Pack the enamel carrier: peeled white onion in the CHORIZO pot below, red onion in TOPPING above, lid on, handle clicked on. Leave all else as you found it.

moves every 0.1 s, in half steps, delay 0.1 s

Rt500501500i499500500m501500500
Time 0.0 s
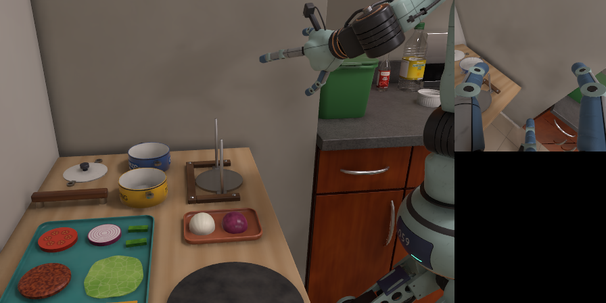C524 R539554498455538581589515543142t500418647i571541647m429541647e635504496

R502502494494500506500t500512500i490494500m510494500
R505504486483502515500
R511508473469506523500t500510499i491495499m509495499
R514514461457508532500t500507499i491495499m509495499
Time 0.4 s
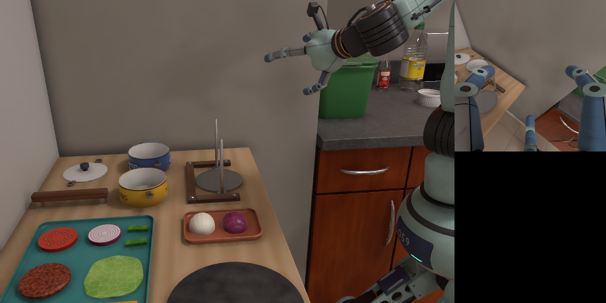C524 R540554496453541578588526540125t500429647i561535647m439535647e636504497

R516516455448510538500t500506500i490495500m510495500
R520518453440514541500t500505500i490494500m510494500
R524518451434518537500t500506500i489494500m511494500
R524518451431522533500t500507500i490494500m510494500
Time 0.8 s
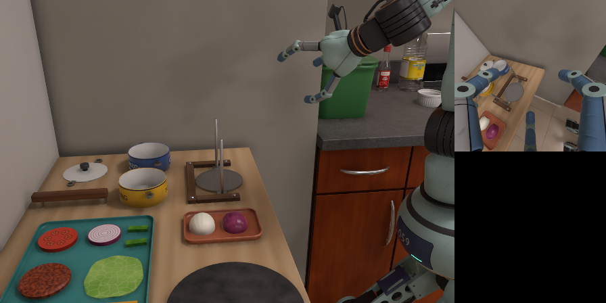C524 R544559485445555563577562513103t500437647i550529647m450529647e640505503

R526518453431524527500t500508500i491494500m509494500
R528520455433526523500t500508500i496497500m504497500
R530520457431530519500t500509500i496498500m504498500
R530520457431532515500t500509500
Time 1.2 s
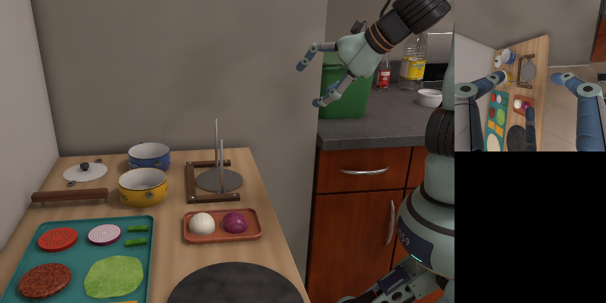C524 R549563474442570541560571464083t500446646i541523647m459523647e645506510

R530520457430536509500t500502500i493496499m507496499
R532520459432536503500t500514498i478487495m522487495
R534520460432538497500t500506499i493496499m507496499
R536520462434540493500t500501500i506504501m494504501
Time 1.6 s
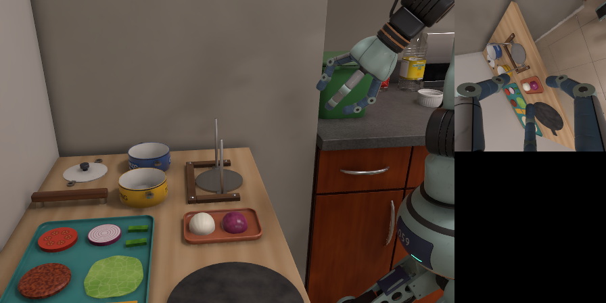C524 R557568464445582516539543419055t500458646i528516645m472516645e650507516

R536520464437542487500
R536522464437544481500
R535520468443542479500
R531516475453536478500
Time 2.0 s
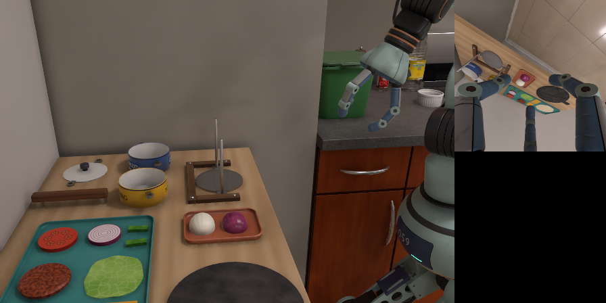C524 R565573455455589492510496401072t500455646i538522646m462522646e657509518

R525514481465528482500i501500500m499500500
R517510487477520485500
R510506494488510491500
hold
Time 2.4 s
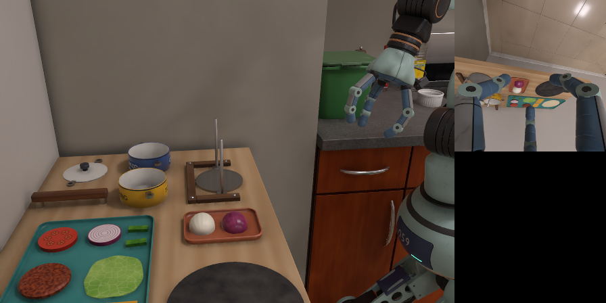C524 R570576451463591480488474404073t500455646i539522646m461522646e662510517

R500500500498500498500
R500500500
hold
B503501498
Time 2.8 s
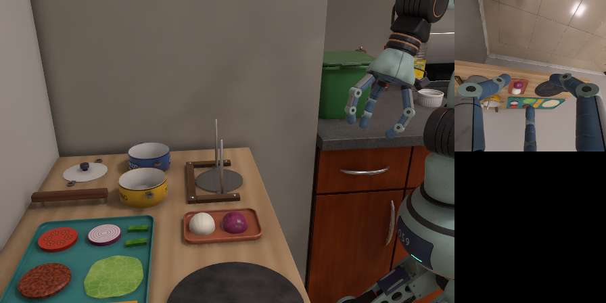C524 R570576451464591478487472405073t500455646i539522646m461522646e663510516

B512503494
B523507487
B535510481
B544512476
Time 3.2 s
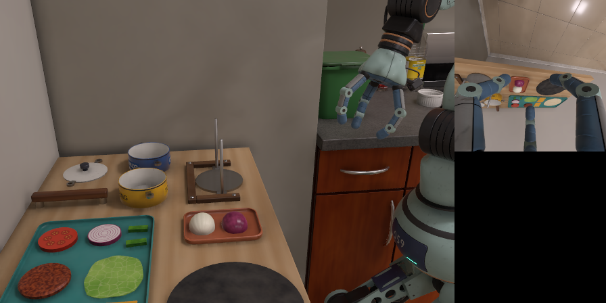C524 R563576449463591479485472405073t500455646i539522646m461522646e659510513

B552514472
B557516469
B561516467
B562516466
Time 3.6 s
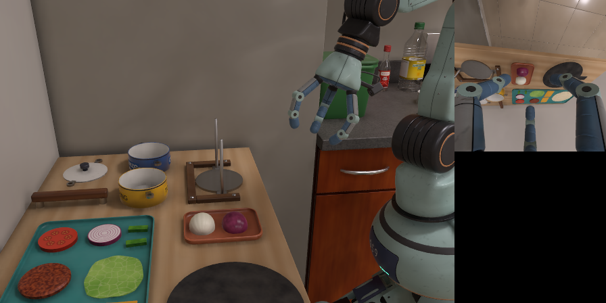C524 R538576444462591482477472407073t500455646i539522646m461522646e640510500

B561516467
B556515469
B551514472
B544512475
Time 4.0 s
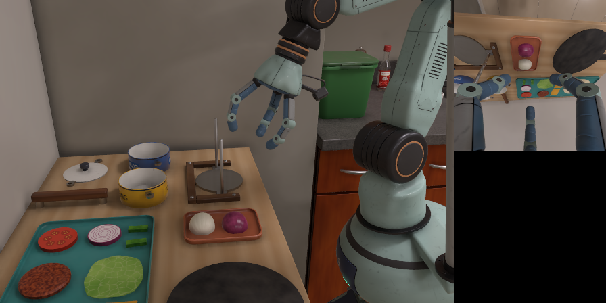C524 R509576441460591486468472410073t500455646i539522646m461522646e616510487

B534510481
B524507487
B513504493
hold
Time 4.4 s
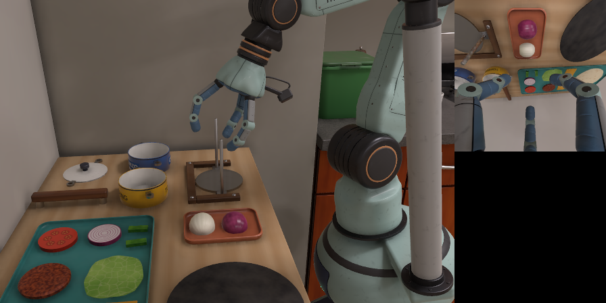C524 R494576441460591489463472411073t500455646i539522646m461522646e602510480

hold
hold
hold
hold
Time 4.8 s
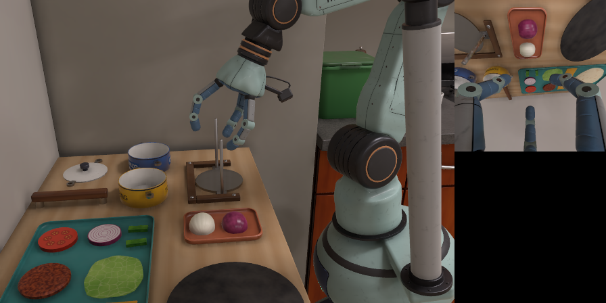C524 R495576441459591489463472411073t500455646i539522646m461522646e601510480

hold
hold
R491512497501500504500
R477530495504502505500
R468558492506502506500
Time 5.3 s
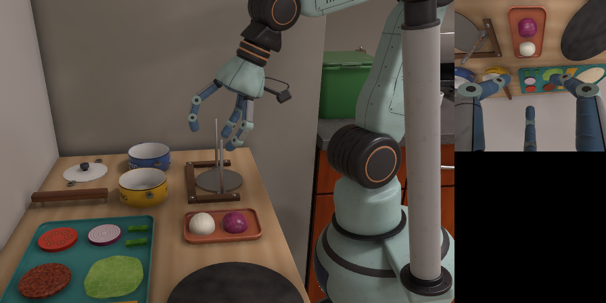C524 R494577441458590489463472411073t500455646i539522646m461522646e600510480

R463582491507502508500
R463594491505504509500
R466594492505504509500
R475580493504502507500
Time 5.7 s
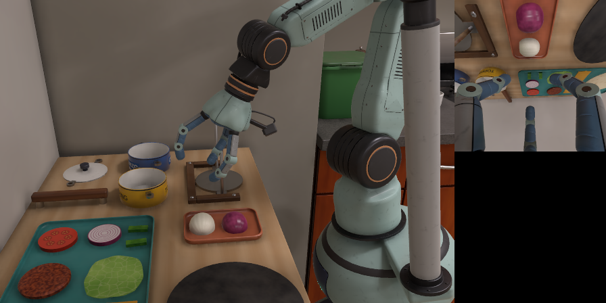C524 R486593439454589494462474411073t500455646i539522646m461522646e589506477

R484558495504500505500
R493538498501500504500
R497522499
R500510500
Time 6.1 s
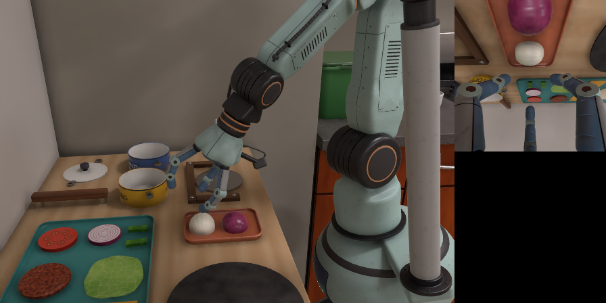C524 R482607438451587497463475411073t500455646i539522646m461522646e578505473

hold
hold
hold
hold
R498516501502500493500
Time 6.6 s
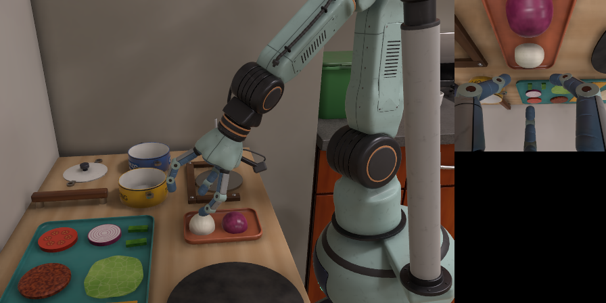C524 R482608438450587496463475411073t500455646i539522646m461522646e578505472

R494532500502502487500
R494538500500502487500
R498536501500500494500
R500534500
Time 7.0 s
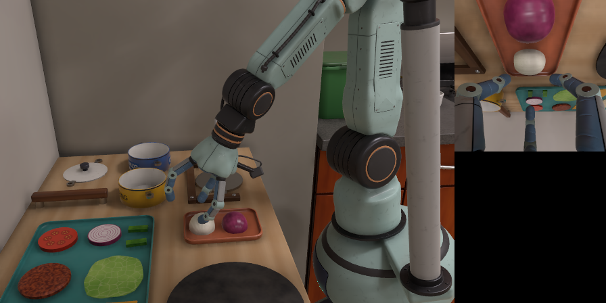C524 R481614438457590497460478411073t500455646i539522646m461522646e571504469

R500530500499500498500
R500524500
R500520500
hold
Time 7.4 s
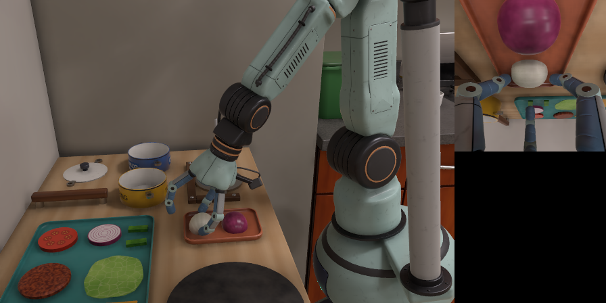C524 R481620438458591497460479411073t500455646i539522646m461522646e566504467

hold
R501500502500508500500
R503498503500518500500t500497500i502501500m498501500
R506498504500530500500t500497501
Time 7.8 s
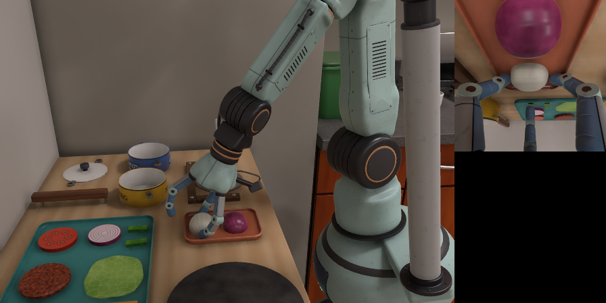C524 R481621439458591498458479412073t500455646i539522646m461522646e565504467

R508498504500538500500
R506498504500538500500
R506500504500532500500
R505502503500520500500
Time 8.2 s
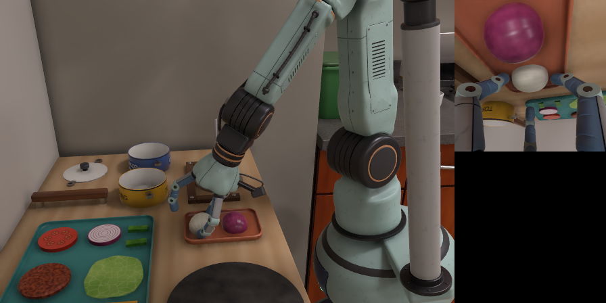C524 R483621440459591509437479425077t500452647i540523646m460523646e563505467

R503502501501510502500
Rt500500499
R500502500500502500500
hold
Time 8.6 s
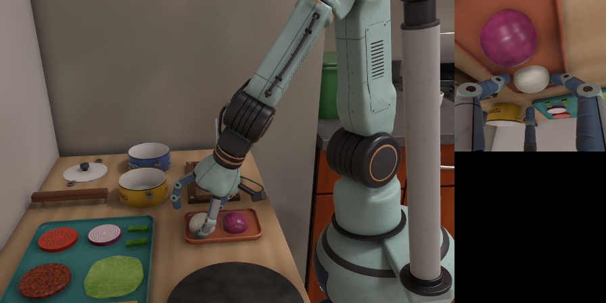C524 R483621440460590513430479432077t500453647i540523646m460523646e562505466

R500502500
R500502500500498500500
R497500499500486500500
R494498496499474498500t500500501i499499500m501500500
